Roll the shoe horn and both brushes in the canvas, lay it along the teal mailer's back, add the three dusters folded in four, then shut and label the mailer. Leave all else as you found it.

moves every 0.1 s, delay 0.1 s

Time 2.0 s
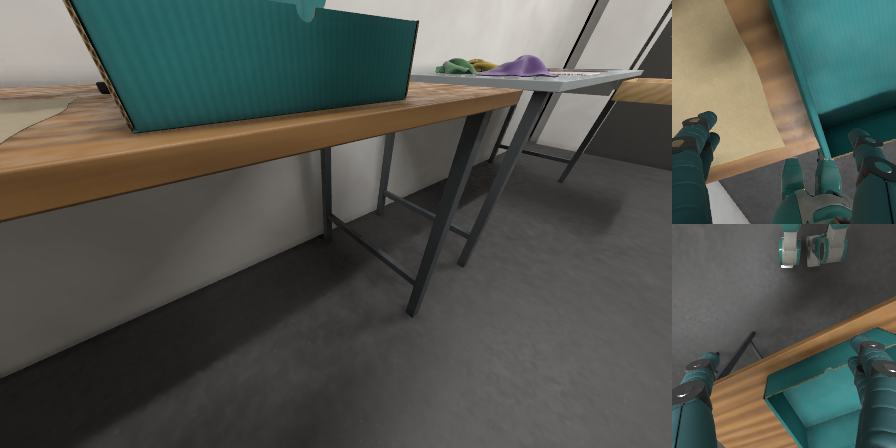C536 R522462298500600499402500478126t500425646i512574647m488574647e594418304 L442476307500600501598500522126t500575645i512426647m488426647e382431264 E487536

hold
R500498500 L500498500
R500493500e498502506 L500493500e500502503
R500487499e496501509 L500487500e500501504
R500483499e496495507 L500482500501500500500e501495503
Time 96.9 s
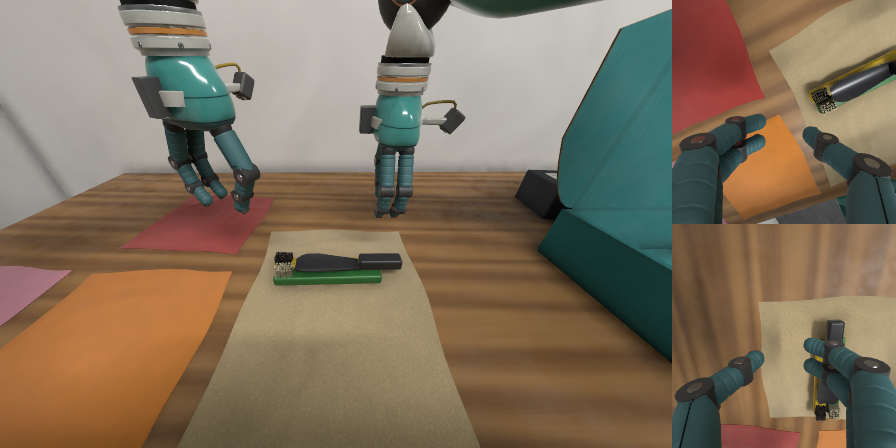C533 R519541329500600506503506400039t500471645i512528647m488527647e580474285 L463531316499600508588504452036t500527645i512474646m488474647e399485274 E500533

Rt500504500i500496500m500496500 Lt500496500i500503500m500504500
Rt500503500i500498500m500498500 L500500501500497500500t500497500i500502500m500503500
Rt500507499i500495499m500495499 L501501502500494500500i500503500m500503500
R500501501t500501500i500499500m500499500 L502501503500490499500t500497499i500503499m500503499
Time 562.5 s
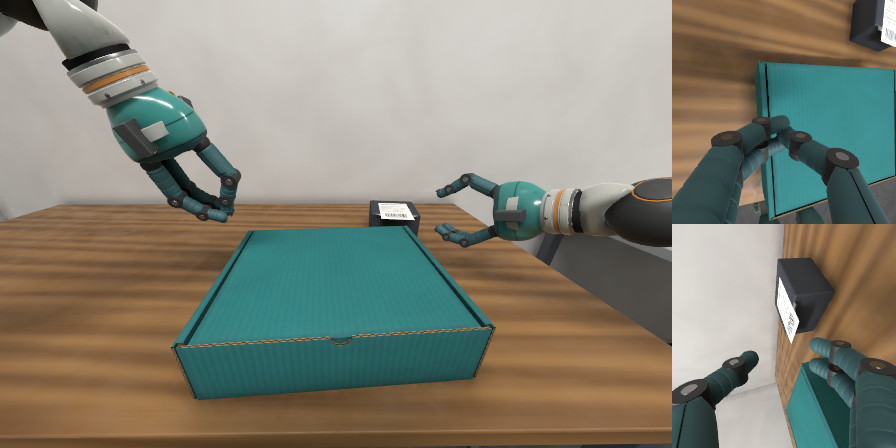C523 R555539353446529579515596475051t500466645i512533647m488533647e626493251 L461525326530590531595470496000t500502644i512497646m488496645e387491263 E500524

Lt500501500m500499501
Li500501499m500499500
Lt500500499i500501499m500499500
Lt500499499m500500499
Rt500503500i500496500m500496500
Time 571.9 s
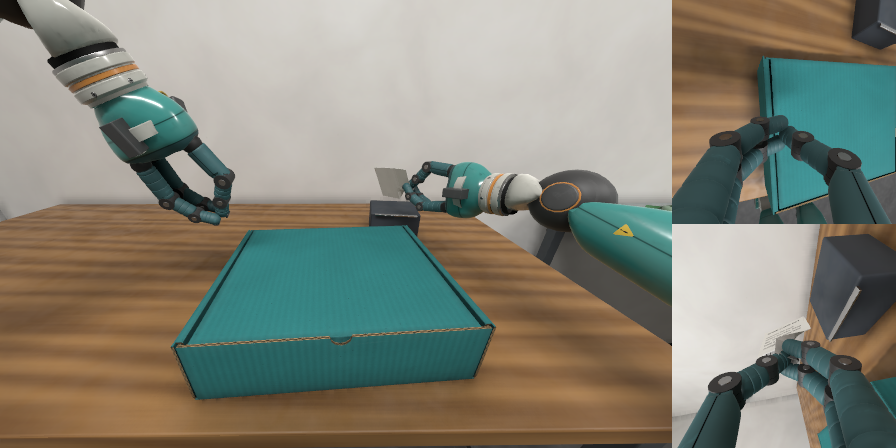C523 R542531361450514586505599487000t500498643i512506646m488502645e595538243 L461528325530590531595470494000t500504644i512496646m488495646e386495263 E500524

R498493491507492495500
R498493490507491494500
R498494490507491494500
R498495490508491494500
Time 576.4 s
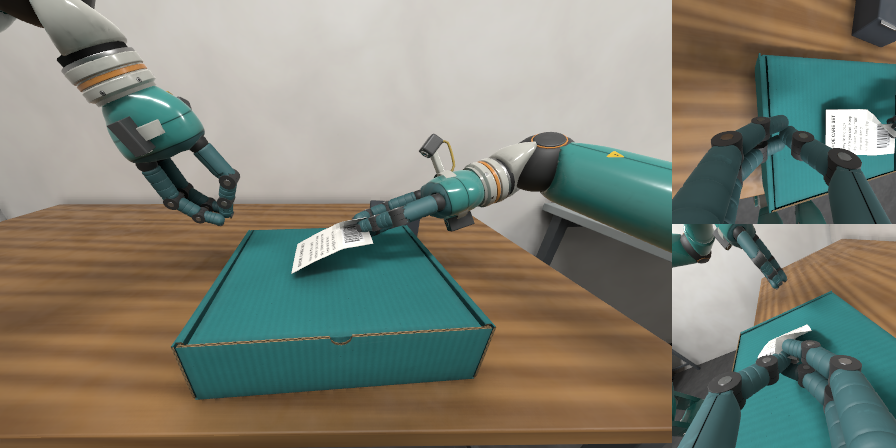C523 R513535319407536495508534594000t500498643i512506646m488502645e597525256 L464528324529591528596471495000t500504644i512496647m488495646e388495265 E500524

R500503500 L519503497495499502500
R500503500 L521503498495499502500
R500504500 L521505498494499503500
R500504500 L520506498494499503500
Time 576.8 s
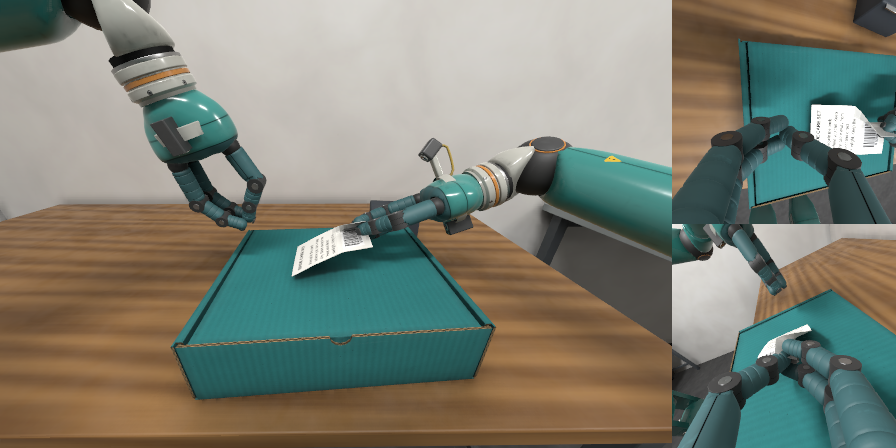C523 R513537319407536495508534594000t500498643i512506646m488502645e597526255 L472530323525594521597474499000t500504644i512496647m488495646e397495272 E500524

R500504500 L520507498494500502500
R500504500 L520507498495500502500i500502499
R500505500 L519508497495499502500
R500505500 L519509498495499502500
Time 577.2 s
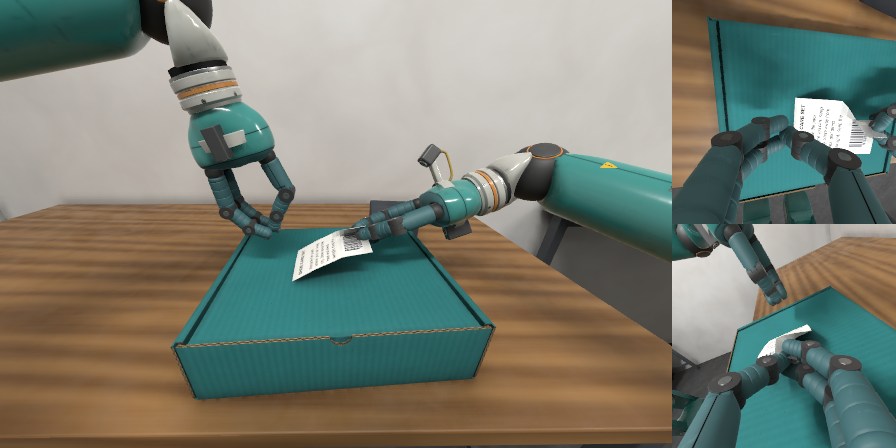C523 R513539319407536495508534594000t500498643i512506646m488502645e597526255 L481533321522597513597478502000t500504644i512496646m488495646e406495277 E500524

R500505500 L518510498495499502500
R500505500 L517511498495499502500
R501505500 L515512498496500502500
R501505500 L512512499497500501500
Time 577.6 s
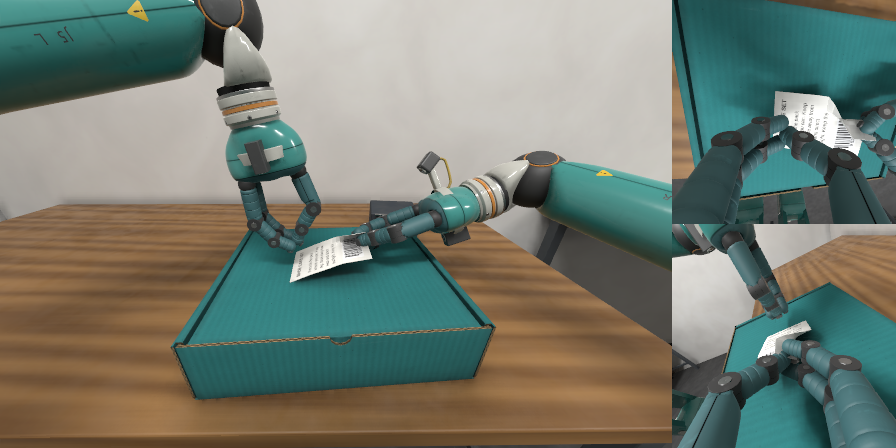C523 R513541319407536495508534594000t500498643i512506646m488502645e596527254 L488538320518598506598481504000t500504644i512496646m488495646e414497280 E500524

R501504500 L509509499497500501500
L506506499
L503503500
hold
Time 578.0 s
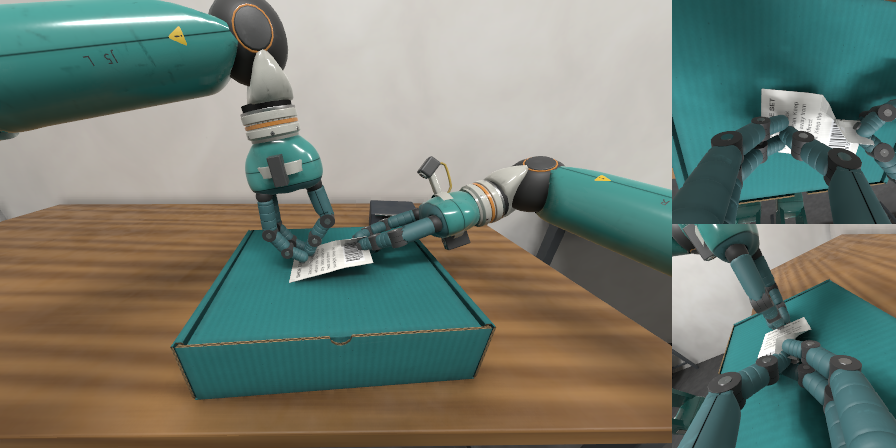C523 R514542319407535495508534594000t500498643i512506646m488502645e596527254 L491541320517598503598482505000t500504644i512496646m488495646e418498281 E500524

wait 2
L500502500500499500500
L500505500
L500506499
L500505500
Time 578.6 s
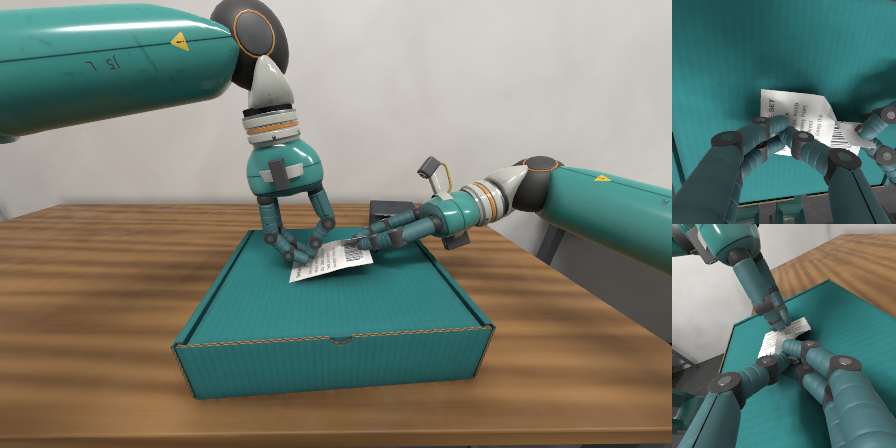C523 R514542319407536495508534594000t500498643i512506646m488502645e596527254 L491543320518598504598482506000t500504644i512496646m488495646e418499281 E500524

L500503500
L500502500
R500501500 L500502500
L500503500
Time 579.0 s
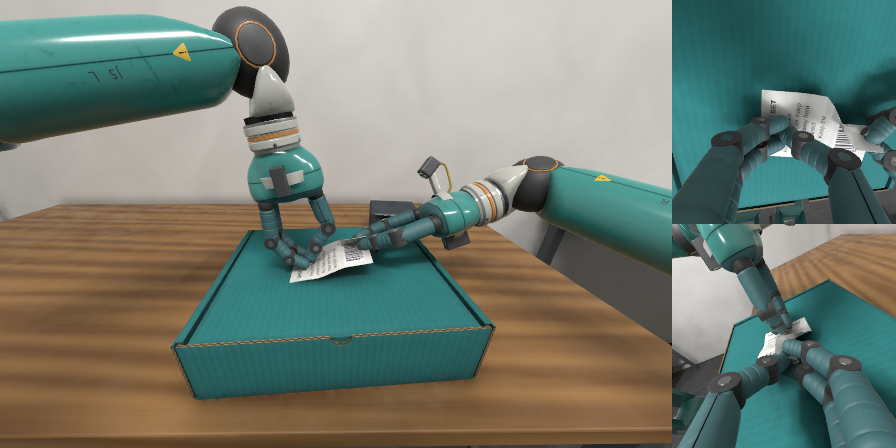C523 R514542319407536495508534594000t500498643i512506646m488502645e596527254 L491544320518598504598482506000t500504644i512496646m488495646e418499280 E500524

L500503500
L500502500
L500502500
L500503500499500500500
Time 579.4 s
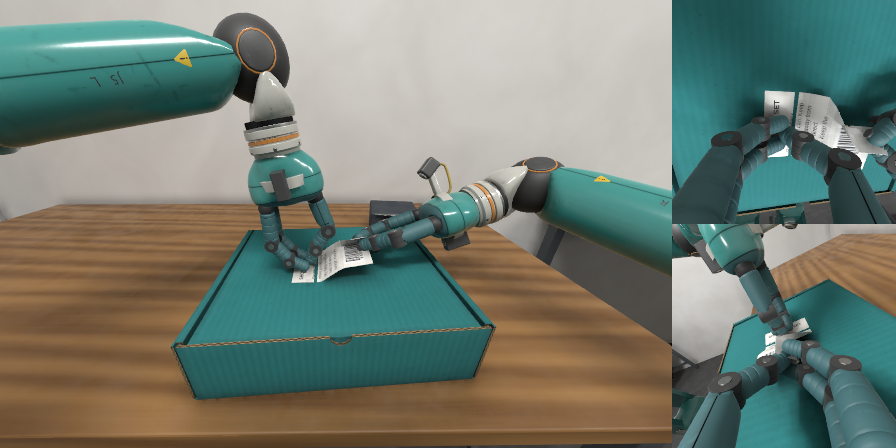C523 R514542319407536495508534594000t500498643i512506646m488502645e596528254 L491545320517598504598482506000t500504644i512497646m488495646e418500280 E500524

L500500500500500500500
Li500501500
Li500501500
hold
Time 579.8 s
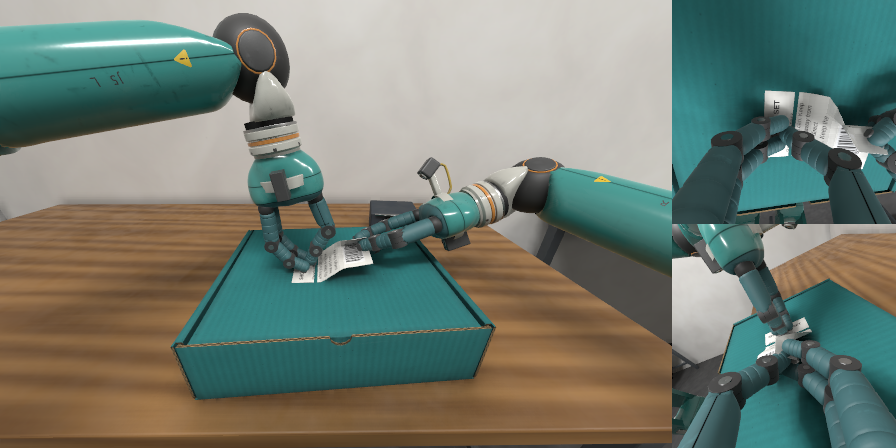C523 R514542319407535495508534594000t500498643i512506646m488502645e596528254 L491545320517598504598482506000t500504644i512497646m488495646e417500280 E500524

hold
hold
R500499500m500495498 L501500500499500500500
Rt500502498i500495497m500500499 L501501500
R501498500t500490501i500506499m500510501
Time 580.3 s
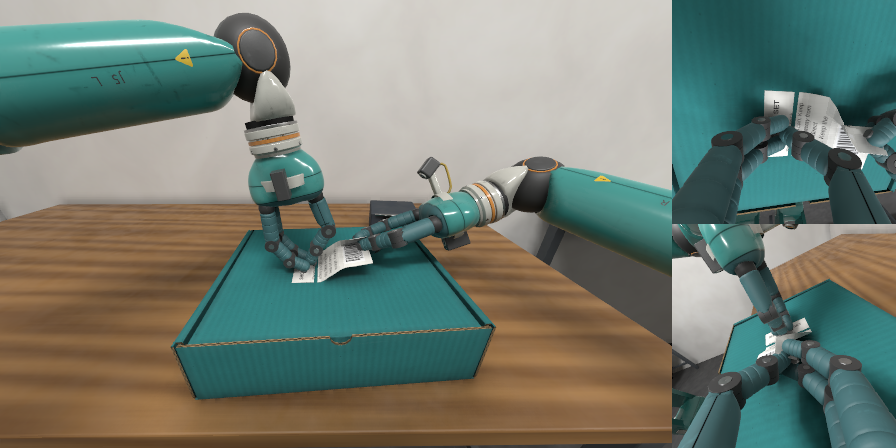C523 R514542319407536495508534594000t500498643i512506646m488502645e596528254 L491545320518598503598482506000t500504644i512497646m488495646e418499280 E500524

R501498500t500483502i500513500m500518502
Rt500481503i500515501
Rt500484502i500513501m500518502
Rt500492500i500506500m500513501
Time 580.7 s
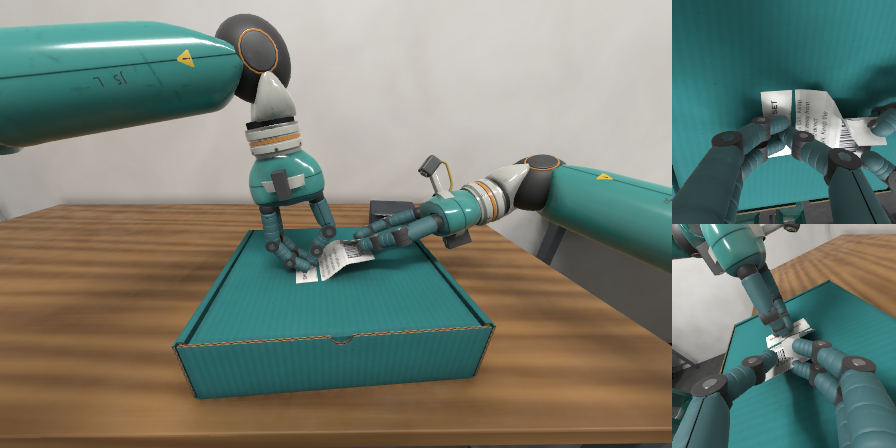C523 R514541319407536495508534594018t500482645i512518646m488516646e596527254 L491545320517598503598482506000t500504644i512497646m488495646e418500281 E500524

R500500500t500497500i500501500m500511501
hold
hold
Rm500501500 Li500500499
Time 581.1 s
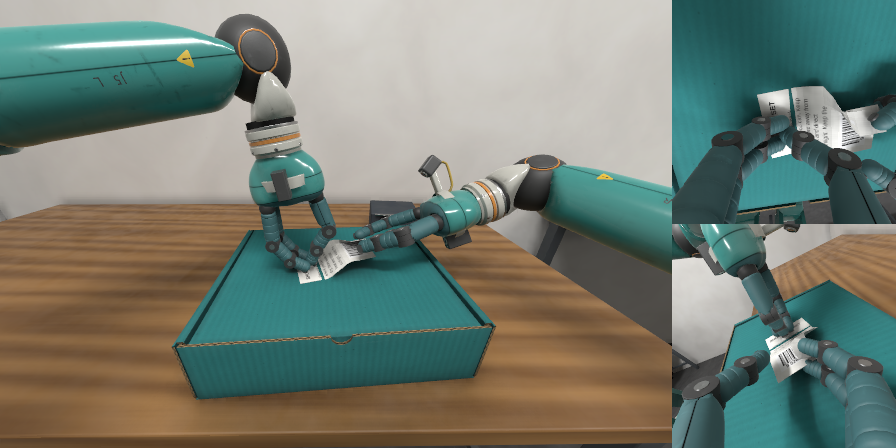C523 R514541319407536495508534594030t500477645i512521646m488527647e596527254 L491545320518598503598482506000t500504644i512497646m488495646e418500281 E500524

Rm500499500
Rm500498500
Rm500497500 Lt500499499
Rm500496500 L500501500i500501500
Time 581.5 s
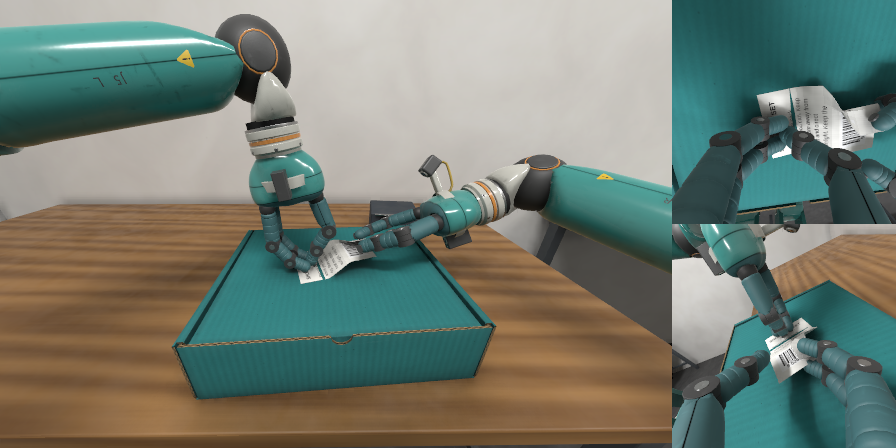C523 R514541319407536495508534594030t500477645i512521646m488527647e596527254 L491545320517598503598482506000t500504644i512496646m488495646e418500280 E500524

Rm500495500
Rm500494500
R500500500m500494499
Rm500495499
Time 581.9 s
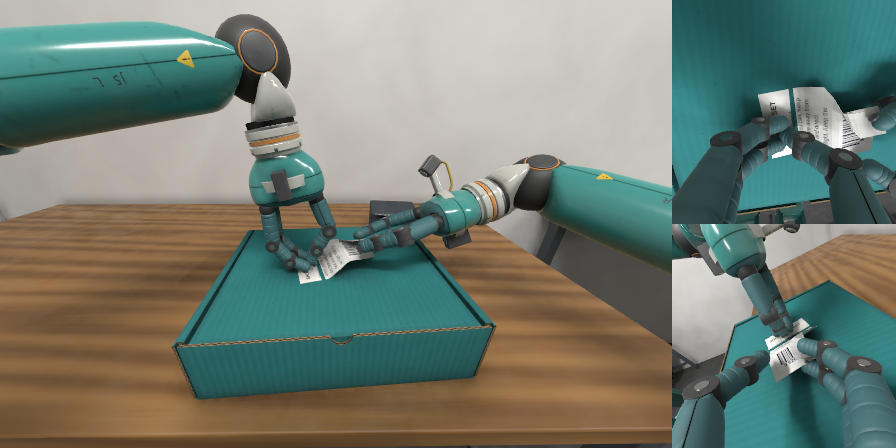C523 R514541319407536495508534594027t500477645i512521646m488522647e596527254 L491545320517598503598482506000t500505644i512497646m488495646e418500280 E500524

Rm500496499
hold
R500500499
R500500498
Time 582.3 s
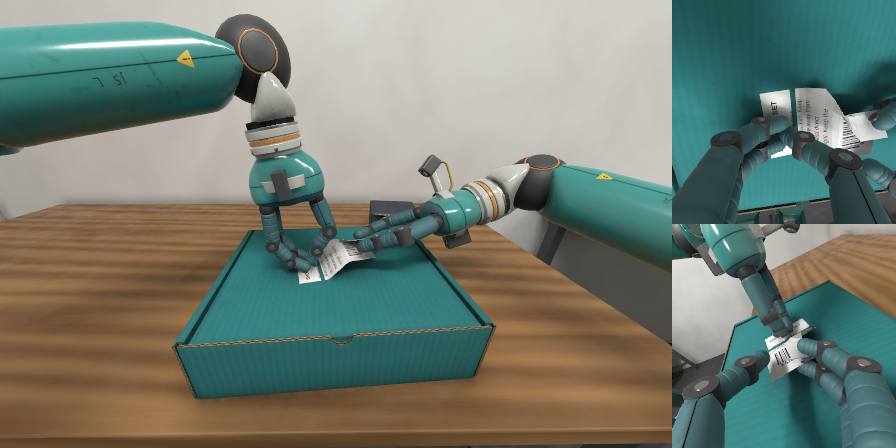C523 R514541319407535495508534594026t500477645i512521646m488520647e596527254 L491545320518598503598482506000t500505644i512497646m488495646e418500280 E500524

R501500496
R501500495
R502501494m500499500
R502501493
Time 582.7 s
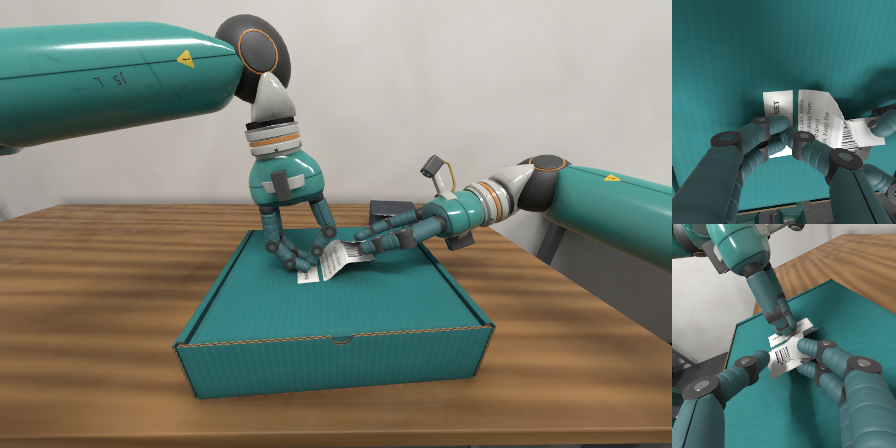C523 R514541317407536495508534594026t500477645i512521646m488520646e598528253 L491545320518598503598482506000t500505644i512497646m488495646e418500280 E500524

R501500494m500501500
R501500495
hold
R500501499
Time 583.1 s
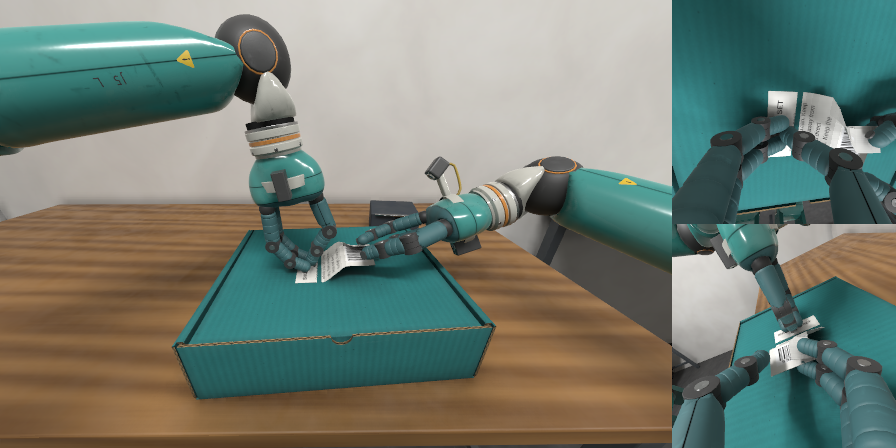C523 R515541315407536495508534594027t500477645i512521646m488521647e599529251 L491545320518598503598482506000t500505644i512497646m488495646e418500280 E500524

hold
hold
hold
hold
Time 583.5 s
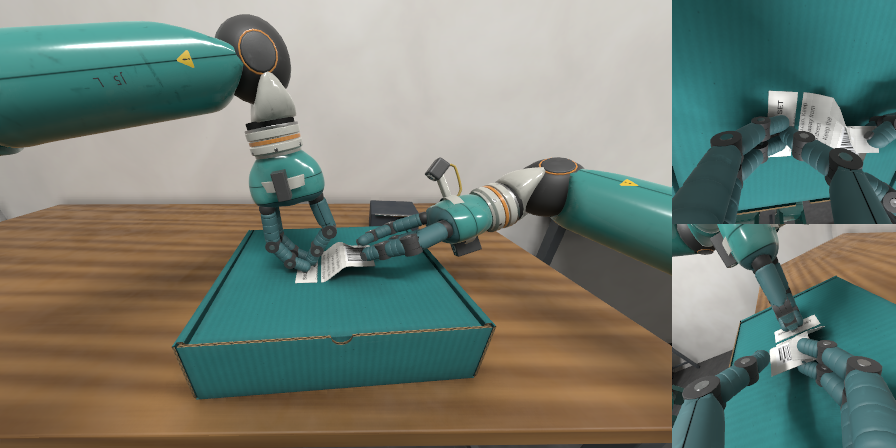C523 R515542315407536495508534594027t500477645i512521646m488521647e599529251 L491545320518598503598482506000t500505644i512497646m488495646e418500280 E500524

L500502501
hold
L500503500
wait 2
Li500499500
hold
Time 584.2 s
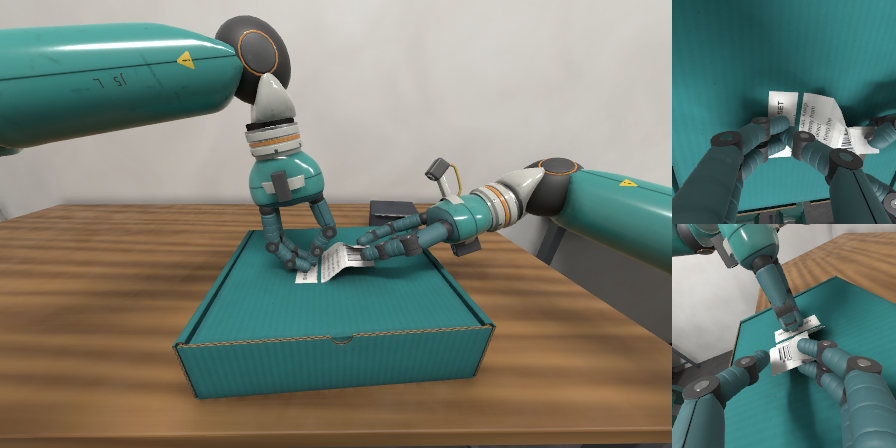C523 R515542315407536495508534594027t500477645i512521646m488521647e599529251 L491545320518598503598482506000t500505644i512497645m488496645e418500280 E500524

hold
R501500501 Lt500499500
R502500501
R504499501
R505500500
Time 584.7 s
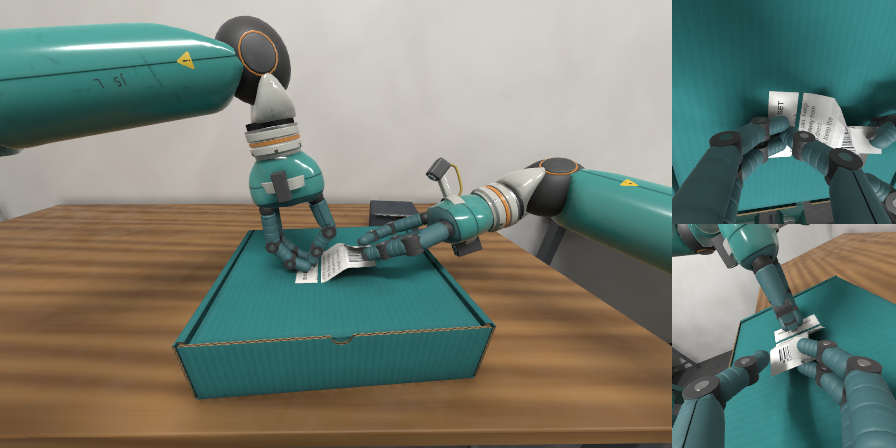C523 R515542315407536495508534594026t500477645i512521646m488521646e599529251 L491545320518598503598482506000t500505644i512497645m488496645e418500280 E500524

R506500500
R506500501
R500500500 L500500500
R498500500 Li500499501
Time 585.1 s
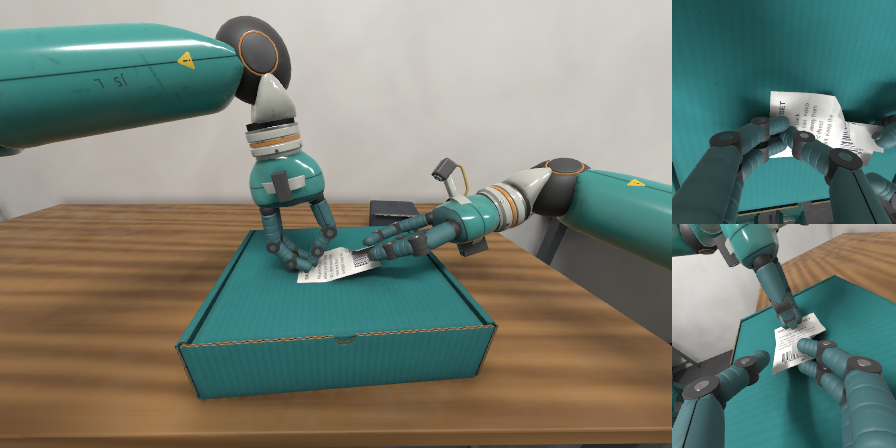C523 R517542315407535495508534594027t500477645i512521646m488521647e600528250 L492545320518598503598482506000t500505644i512497645m488496645e418500280 E500524

hold
hold
hold
hold
hold
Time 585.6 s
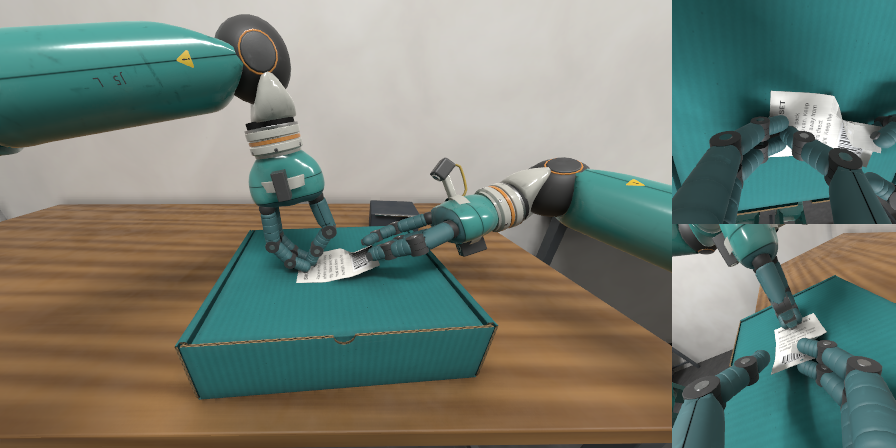C523 R516542315407536495508534594027t500477645i512521646m488521647e600528250 L491545320517598503598482506000t500505644i512496646m488495646e418500280 E500524

L501502500
L503503501
L505503501
L507503500
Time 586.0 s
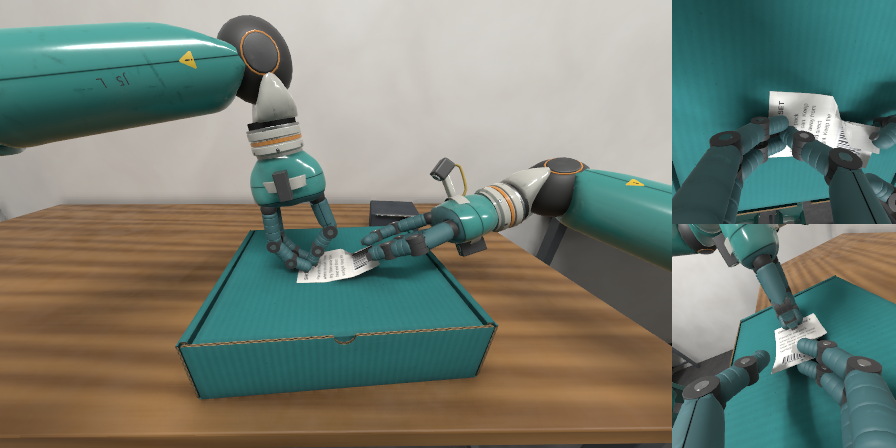C523 R516542315407536495508534594027t500477645i512521646m488521647e600529250 L492545320517598503598482506000t500505644i512496646m488495646e418500281 E500524

L508503500
L508502500
L508502500
L508502500
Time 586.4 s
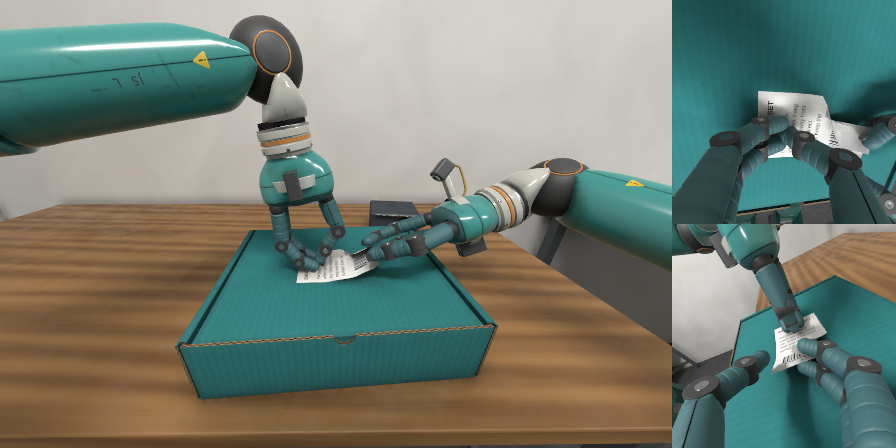C523 R516542315407536495508534594027t500477645i512521646m488521647e600529250 L495545320517598503598483506000t500505644i512496646m488495646e421499282 E500524

L508502501
L508502501i500501500
L507502500
L506502500t500493497i500505498m500504498
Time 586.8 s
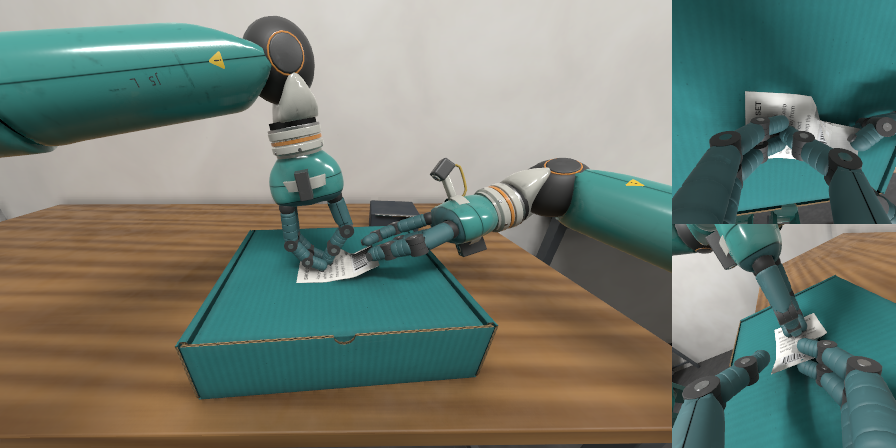C523 R516542315407536495508534594027t500477645i512521646m488521647e600529250 L498545321517598503598483506000t500504644i512496646m488495646e424499282 E500524

L505503500t500485492i500512495m500511495
Lt500479487i500517491m500516492
hold
L501502499m500514493
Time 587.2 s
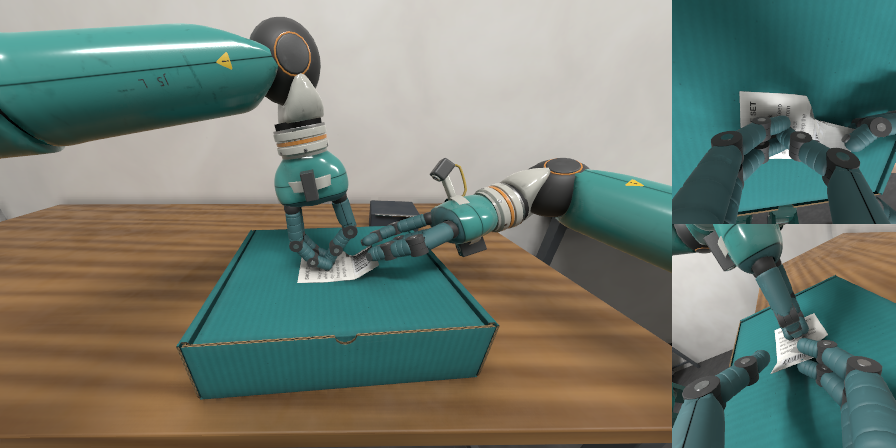C523 R516542315407536495508534594027t500477645i512521646m488521647e600529250 L499545321517598503598483506000t500501643i512498645m488497645e425499282 E500524

Lt500482489i500516492m500513493
hold
Lt500486492i500512494m500510495
R502500501 Lt500492496i500507497m500505498
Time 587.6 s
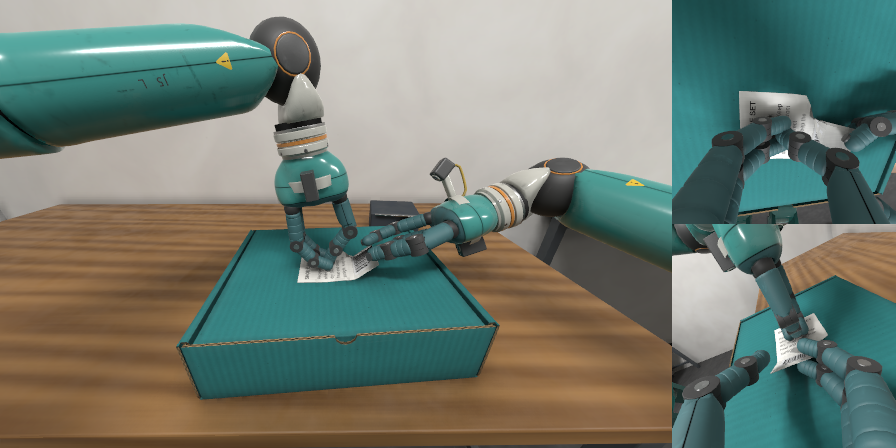C523 R516542315407536495508534594027t500477645i512521646m488521647e600529250 L499545320517598503598482506000t500501643i512499645m488498645e425499282 E500524

R503500501 L501503500t500498499i500502500m500500499
R505499501 Lt500502500i500498501m500496501
R506499501 L500504500t500500499i500499501m500498501
R507500501 Lt500490495i500506497m500505498
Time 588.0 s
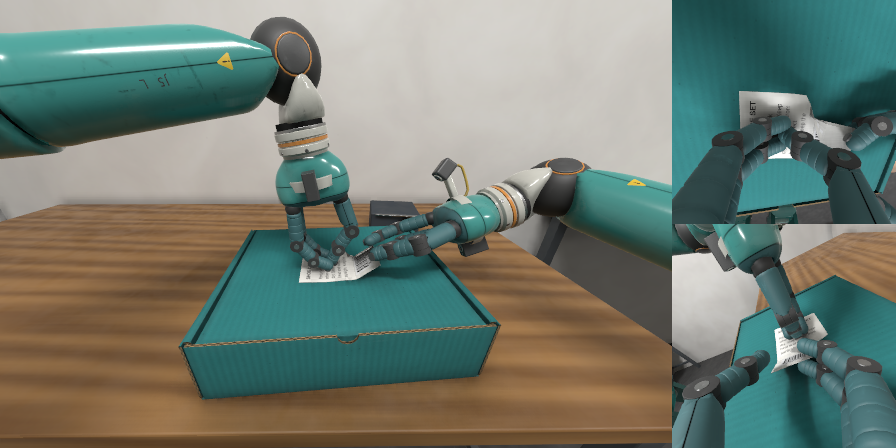C523 R518542315407536494507534594027t500477645i512521646m488522647e600528250 L499545321518598503598482506000t500504644i512499645m488496645e425499282 E500524

R508500501m500499499 Lt500481489i500513493m500512494
R508499501 Lt500479488i500515492m500513493
R507499501
R507499501m500498498 L500504500m500513494
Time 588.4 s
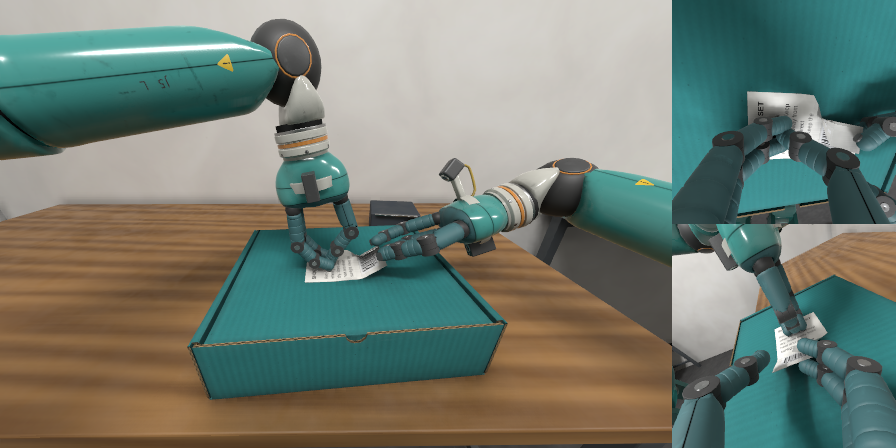C523 R520542315407535494507534594028t500477645i512521646m488523647e601528250 L499546321518598503598482506000t500501643i512500644m488498644e425499282 E500524

R508500501m500497498
R508500501
R508499502m500496498
R508499502m500495498
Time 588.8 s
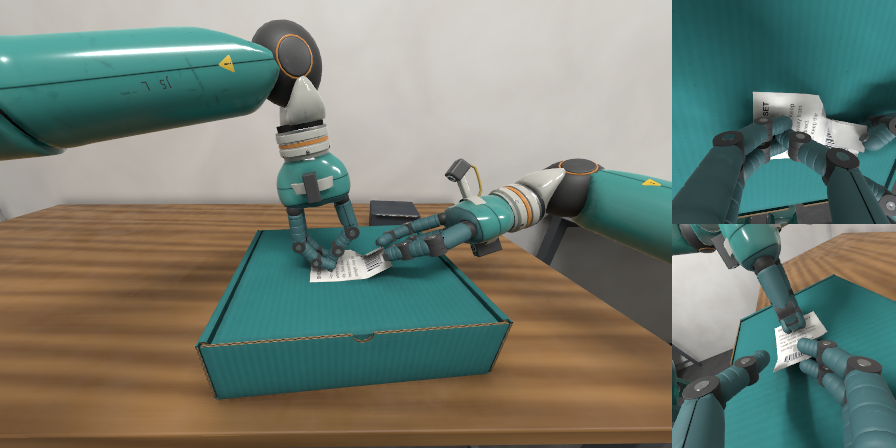C523 R523542315407535495508534594027t500477645i512521646m488521646e602527249 L500546321518598503598482506000t500501643i512500644m488498644e425499282 E500524

R504501500m500499500
R501501500m500501501
hold
hold
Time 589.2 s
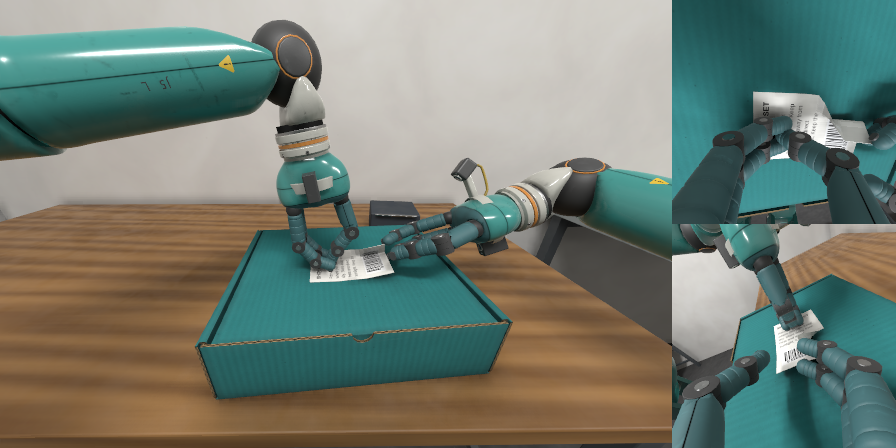C523 R524542315407535495508534594027t500477645i512521646m488521646e603527249 L500546321518598503598482506000t500501643i512500644m488498644e425499282 E500524

R503500500
R506499501
R509498502
R512498502
